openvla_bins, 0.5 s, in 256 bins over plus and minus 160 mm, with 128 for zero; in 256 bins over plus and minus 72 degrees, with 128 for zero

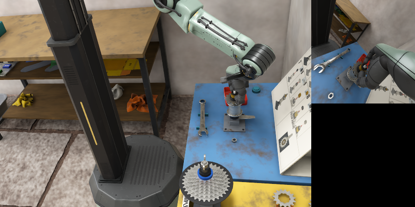R 284 -27 1142, 14 74 65, -14 -64 76, 17, tips 22 31 129, 23 81 130, 8 53 89, -13 48 80. Base. Camera 1679, -14 -77 -62

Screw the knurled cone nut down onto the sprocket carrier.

128 128 128 130 138 136 0 129 133 126 130 120 126 128 128 128 128 128 127 128 128 128
